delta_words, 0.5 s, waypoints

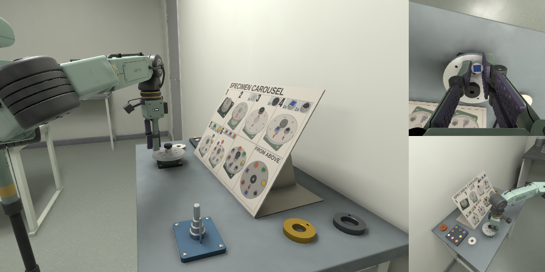R -166 234 718, 0 100 0, -46 0 89, 16. Base. Camera 308, 0 28 96, 100 1 0

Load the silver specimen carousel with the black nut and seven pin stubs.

R down 6 tipleft 1 close 6
